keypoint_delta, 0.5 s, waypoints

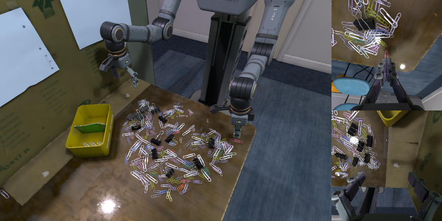R -204 505 630, 0 100 0, -84 0 55, 106. L 254 590 392, 17 98 -5, 30 0 95, 0. Camera 636, -3 75 67, 100 4 0

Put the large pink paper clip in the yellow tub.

R500500500 L513530495499500501499500501
